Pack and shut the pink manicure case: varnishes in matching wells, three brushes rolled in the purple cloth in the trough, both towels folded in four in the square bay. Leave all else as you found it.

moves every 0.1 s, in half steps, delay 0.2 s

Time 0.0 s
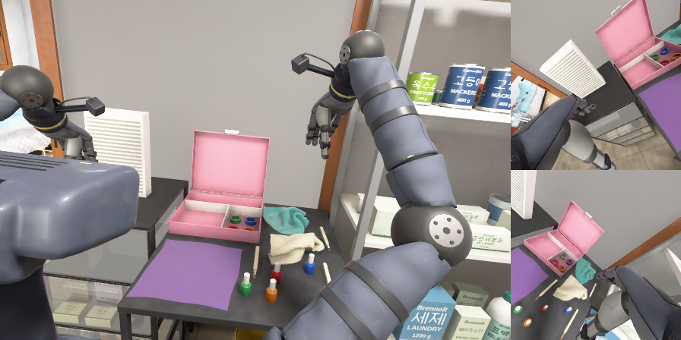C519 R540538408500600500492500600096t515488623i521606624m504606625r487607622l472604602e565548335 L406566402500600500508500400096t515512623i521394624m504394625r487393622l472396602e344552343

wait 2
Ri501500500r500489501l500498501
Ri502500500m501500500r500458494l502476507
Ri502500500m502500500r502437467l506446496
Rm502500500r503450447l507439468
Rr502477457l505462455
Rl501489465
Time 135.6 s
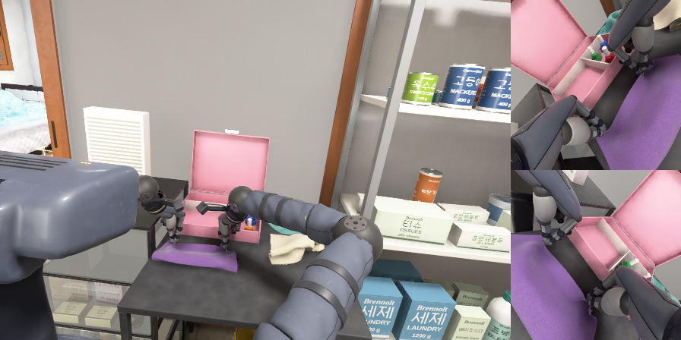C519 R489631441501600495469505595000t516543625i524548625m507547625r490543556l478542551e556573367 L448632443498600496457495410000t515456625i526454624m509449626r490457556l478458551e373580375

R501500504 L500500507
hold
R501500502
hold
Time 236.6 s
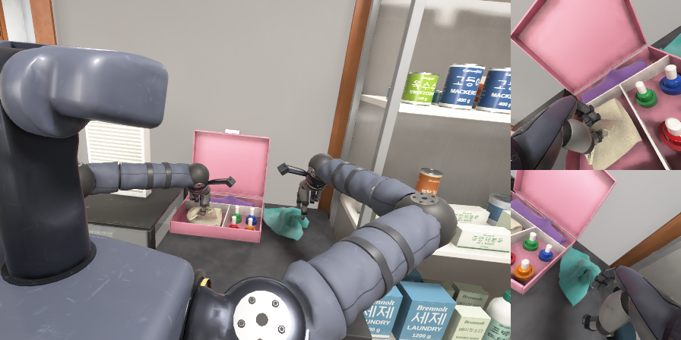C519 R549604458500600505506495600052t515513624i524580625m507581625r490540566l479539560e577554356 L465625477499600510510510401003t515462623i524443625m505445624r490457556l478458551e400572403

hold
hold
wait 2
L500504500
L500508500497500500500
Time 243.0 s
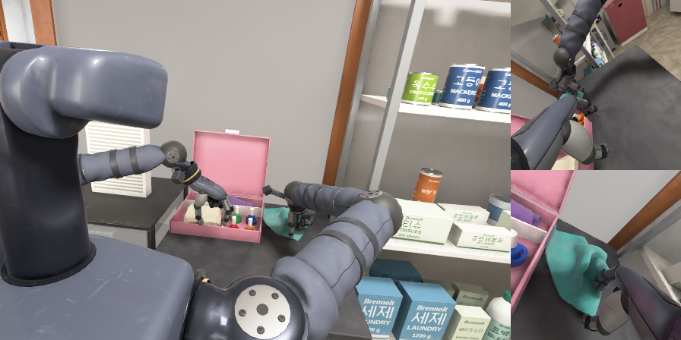C519 R547632469501600503545497589052t515513624i524580625m507581625r490540566l479539560e565561373 L479606431504600501402504481049t515485624i524421625m506421625r490460566l478461560e380572402

R500512497
R500508500
hold
hold
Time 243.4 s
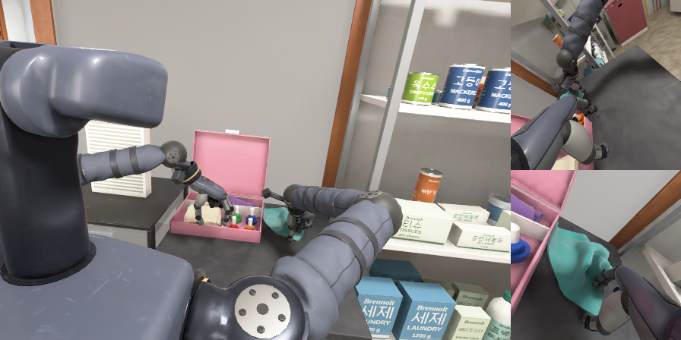C519 R547633468502600504545496589052t515513624i524580625m507581625r490540566l479539560e565562373 L479606431504600501402504481049t515485624i524421625m506421625r490460566l478461560e380572402

Rm500500501
Rt500505500i500496500m500496501
Rt500513500i500488500m500488500
Ri500488500m500488500
Rt500510500i500489500m500489500
Rt500507498i499496499m500497499r500500499l500500499
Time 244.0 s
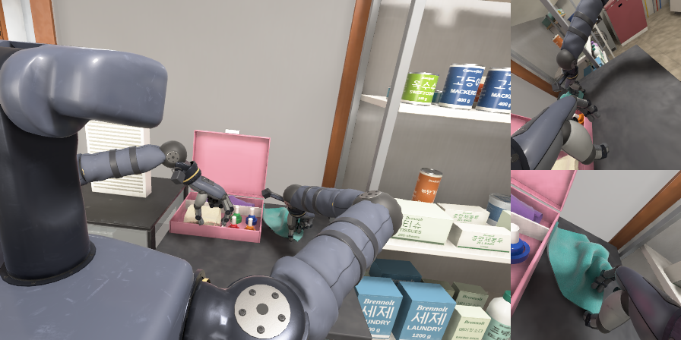C519 R547633468502600504545496589033t515523624i524571625m507571625r490540566l479539560e565562373 L479606431504600501402504481049t515485624i524421625m506421625r490460566l478461560e380572402

Rt501515496i499492498m499493498r500500497l500500497
Rt502521493i499489497m499490496l501500497
Rt502517495i499491498r500500497
Ri499493499m500494499r500500497l501501498
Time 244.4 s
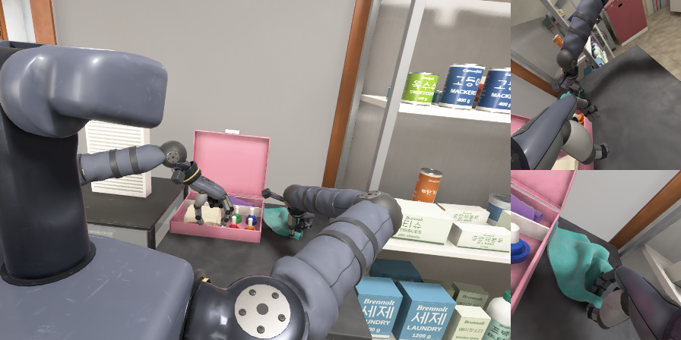C519 R547634468502600504545496589009t516538621i523562624m506563623r490540564l479539557e565562373 L479606431504600501402504481049t515485624i524421625m506421625r490460566l478461560e380572402

Rt500505499i499495499l501501498
Rt499502500i500496499m500498500r500500497l500500498
Rt499500501i500497500m500499501r500500497l500500498
Rt498497502i500498500m500500501l500500498
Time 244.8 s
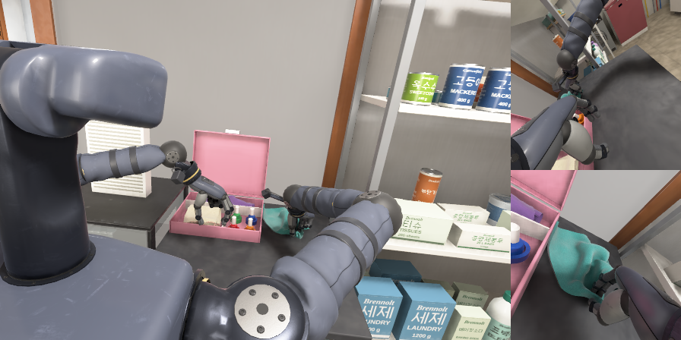C519 R547634468501600504545496589004t517541621i523560624m506560623r490540561l479540555e565562373 L479606431504600501402504481049t515485624i524421625m506421625r490460566l478461560e380572402

Rt498497501i500499500r500501498l500501498
Rt499497501
Rm500501501r500502500l500500501
Rt500498501i500500501r500501502
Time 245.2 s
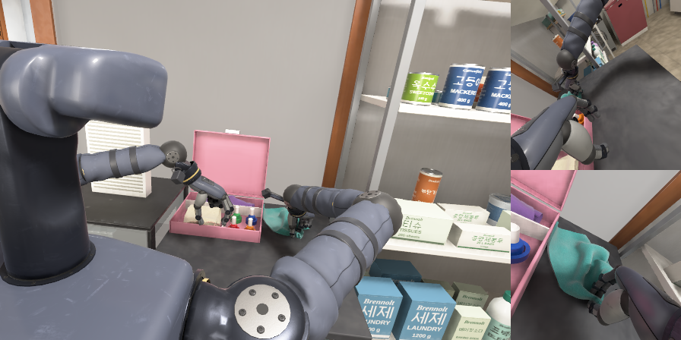C519 R547633468501600504545496589009t516536623i523560624m506559624r490542558l478540553e565562373 L479606431504600501402504481049t515485624i524421625m506421625r490460566l478461560e380572402

Rt500500501m500500501r500500503l500499503
Rt500508498i500496499m500497499
Rt502518494i499491497m500492497r499500500l501500500
Rt502522491i499488496m500490496r500501498l501501498
hold
Ri498489496m499491496r500501497l500501498
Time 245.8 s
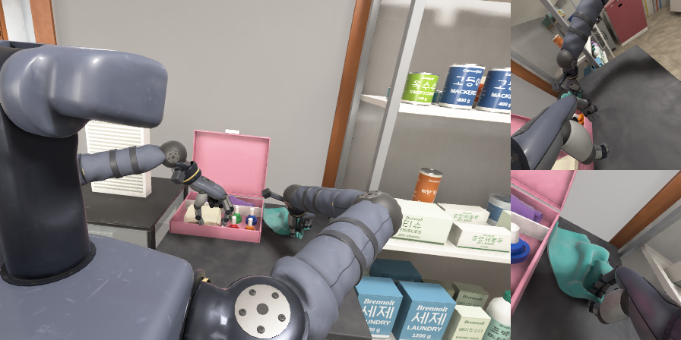C519 R547633468501600504545496589002t516540623i523558624m506557623r490542560l479540554e565562373 L479606431504600501402504481049t515485624i524421625m506421625r490460566l478461560e380572402

Rl500501498
Rt501520491i498489496r500501498
Rr500501498
Rl500500499
hold
R500502497m500491497
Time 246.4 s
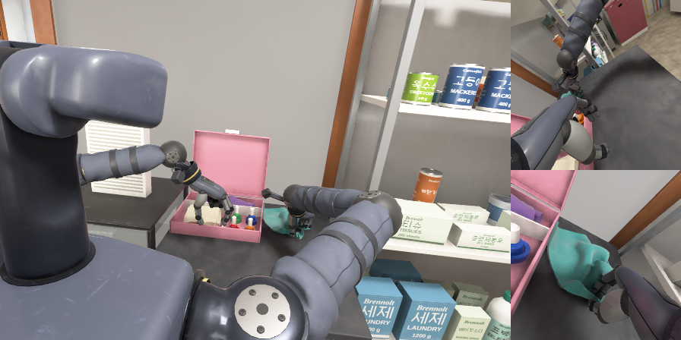C519 R547633468501600504545496589002t516540623i524557625m505556623r490543556l478542551e565562373 L479606431504600501402504481049t515485624i524421625m506421625r490460566l478461560e380572402

R503492493
R504480488m500491496
R502472479500498500500i498488496m500491496
R501472470500496500500
R504476460500492500500t501521491
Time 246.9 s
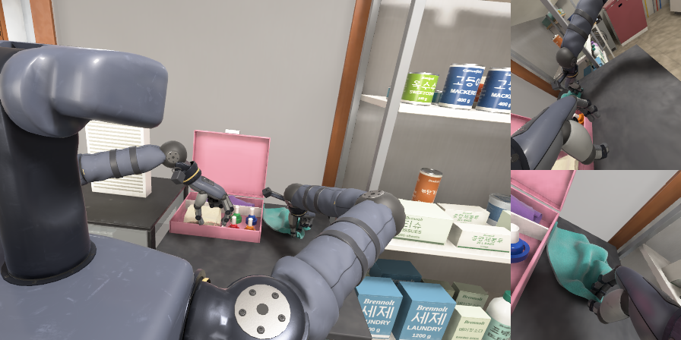C519 R548631466501600503545496589001t516540623i524557625m505555624r490543556l478541551e567560370 L479606431504600501402504481049t515485624i524421625m506421625r490460566l478461560e380572402

R504482453500488500500m500491496e532486458
R505486448500488500500
R504488443498486501500t501522491m499490496
R503490442498486501500 L500498500
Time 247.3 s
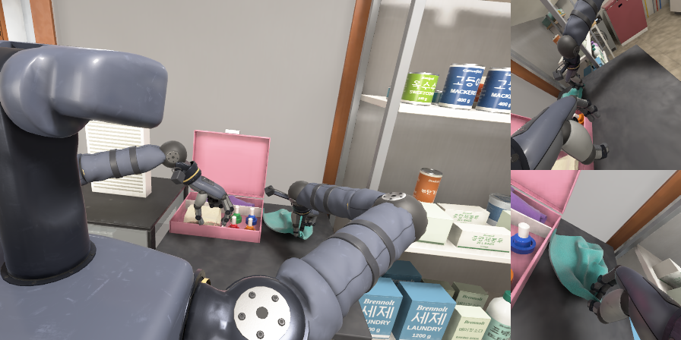C519 R548626457502600504539496592001t517539623i524556625m506555624r490543556l478541551e574557361 L479606431504600501402504481049t515485624i524421625m506421625r490460566l478461560e380572402

R500492441498486501500i497488495
R499496440498484501500m500490495e536522443
R498498438500484500500t501523490i497487495
R498500438500484500500
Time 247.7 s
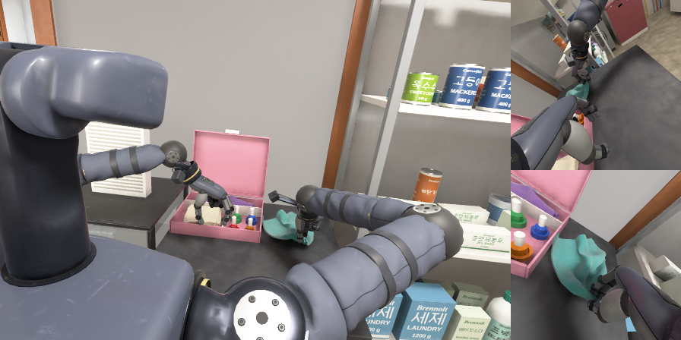C519 R549624445501600504529496596001t517539623i524556625m505555624r490543556l478541551e582560349 L479605431504600501402504481049t515485624i524421625m506421625r490460566l478461560e380572402

R495500437500484500500
R495500437497484500500
R496500439497484500500
R496500442498486501500
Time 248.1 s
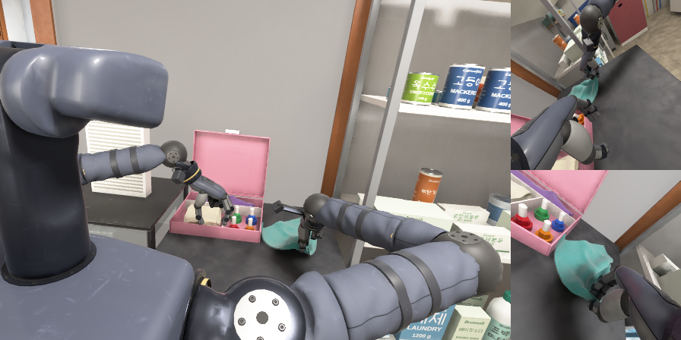C519 R548624431501600504517496598001t517540623i523556625m506555624r490543556l478541551e588564336 L479605431504600501402504481049t515485624i524421625m506421625r490460566l478461560e380572402

R496500449500488500500
R498500470500492500500
hold
hold
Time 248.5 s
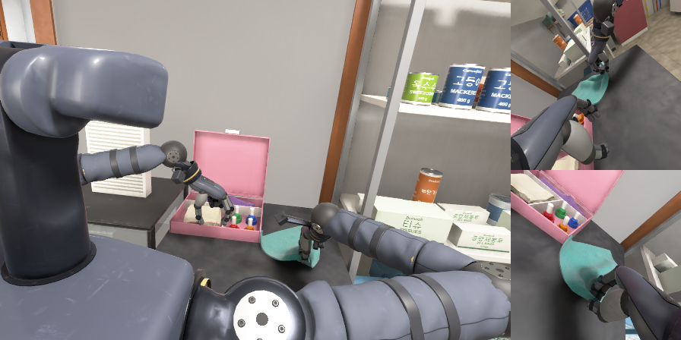C519 R547624420501600504507496600001t517540623i523556625m506554624r490543556l478541551e590569326 L479605431504600501402504481049t515485624i524421625m506421625r490460566l478461560e380572402

hold
hold
R499500481500498500500
R500502466500496500500
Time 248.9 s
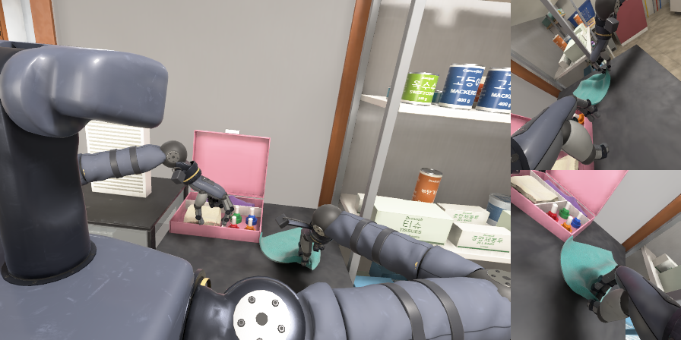C519 R547624419500600503507497600001t517540623i523556625m506554624r490543556l478541551e590569326 L479606431504600501402504481049t515485624i524421625m506421625r490460566l478461560e380572402

R501502456500496500500
R499502454498494501500
R498502452498494501500
R499502454500494500500
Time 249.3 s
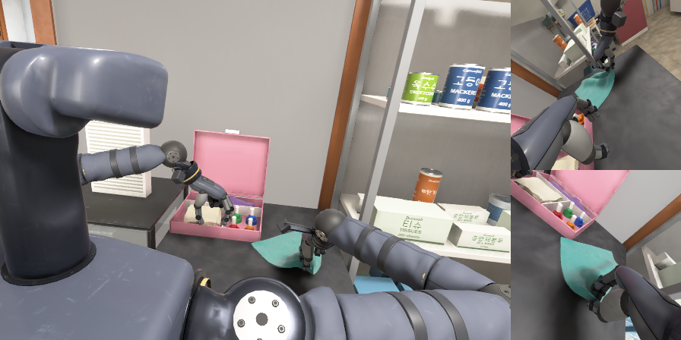C519 R547625412500600504504496600001t518540623i523556625m506554624r490543556l478541551e592573317 L479605431504600501402504481049t515485624i524421625m506421625r490460566l478461560e380571402

R499502454
R499502454500496500500
R498502455500494500500e492528454
R498502462e493532459
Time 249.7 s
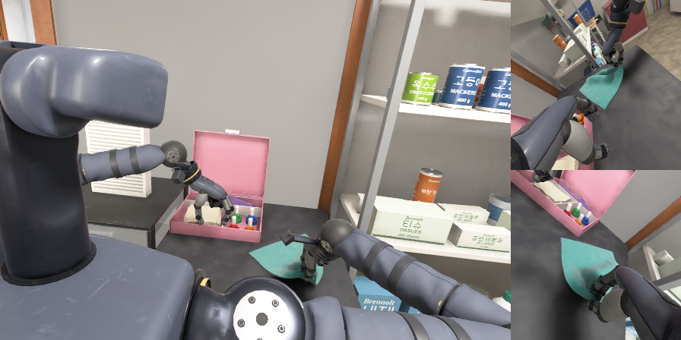C519 R547625402500600504501496600001t518540623i523556625m506554624r490543556l478541551e591578306 L479605431504600501402504481049t515485624i524421625m506421625r490460566l478461560e380572402

R499502478498498501500e495518479
hold
R500500500
hold
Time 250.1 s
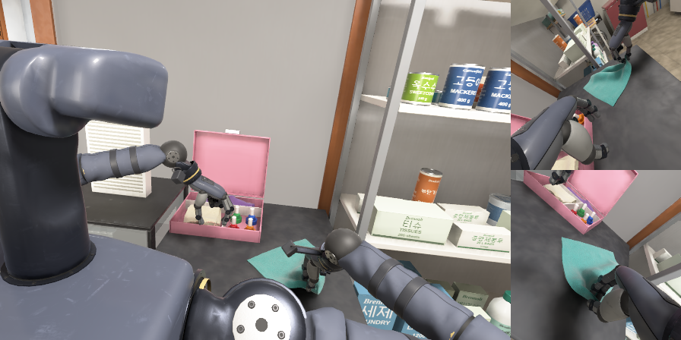C519 R547625395500600503498497600001t518540623i523556625m506554624r490543556l478541551e590582301 L479605431504600501402504481049t515485624i524421625m506421625r490460566l478461560e380572402

L504500499500498500500t500502500i500498500m500498500
L522508497500492500500
L544518496500486500500e533492506
L565526496500478500500e552490508
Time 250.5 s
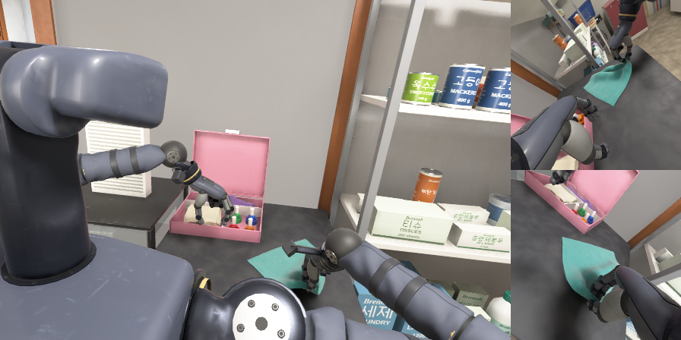C519 R547625395500600503498497600001t518540623i523556625m506554624r490543556l478541551e590582301 L480606431504600501402504479050t515486624i524420625m506420625r490460566l478461560e382571402

L577528495500474500500e566490507
L580530492500474500500
L579530494502474499500
L576532493502472499500
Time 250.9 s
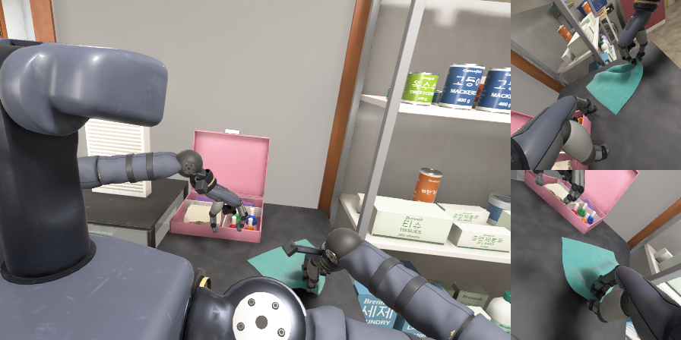C519 R547625395500600503498497600001t518540623i523556625m506554624r490543556l478541551e590581301 L494611430503600501407503464052t515487624i524420625m506419625r490460566l478461560e395570403

L570536495502474499500
L557544497502478499500
L540550498500482500500e549512493
L523548498500488500500e531516495
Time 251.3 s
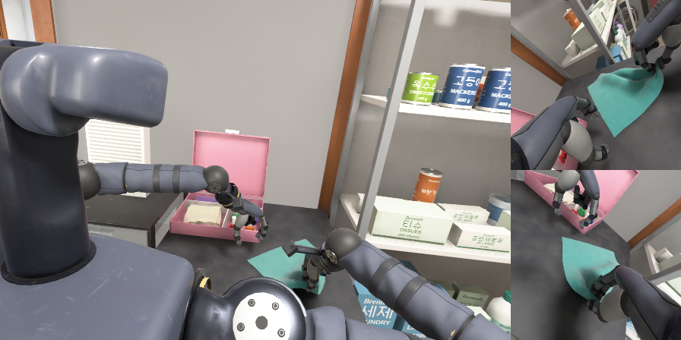C519 R547625395500600503498497600001t518540623i523556625m506554624r490543556l478541551e590581301 L510619429503600502415504447052t515487624i524420625m506419625r490460566l478461560e410572402

L513542498502494499500e517532496
L504538499e509542499
L500532500e502536499
L500524500
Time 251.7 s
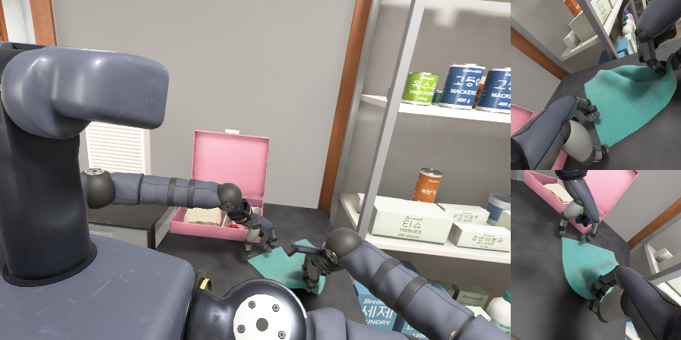C519 R547625395500600503498497600001t518540623i523556625m506554624r490543556l478541551e590581301 L515629429503600502420504440052t515487624i524420625m506419625r490460566l478461560e414578401

L500520500
L500510500
hold
hold
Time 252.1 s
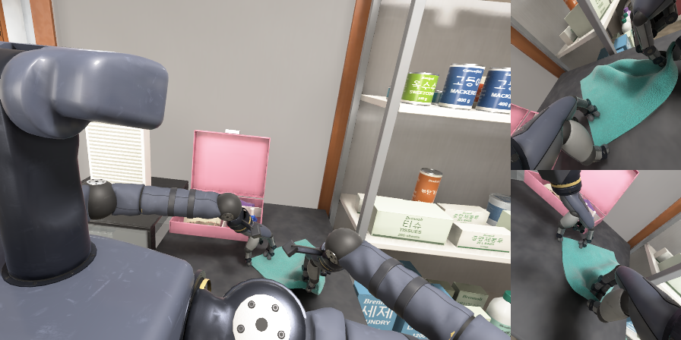C519 R547625395500600503498497600001t518540623i523556625m506554624r490543556l478541551e590582301 L515633429504600502420504441052t515487624i524420625m506420625r490460566l478461560e414581401

Lt500495500i500504500m500504500
Lt500488500i500512500m500512500
Lt500488500i500512500
R500500500 Lt500489500i500511500m500511500
Lt501493499i499504499m500503499r500500499l500499499
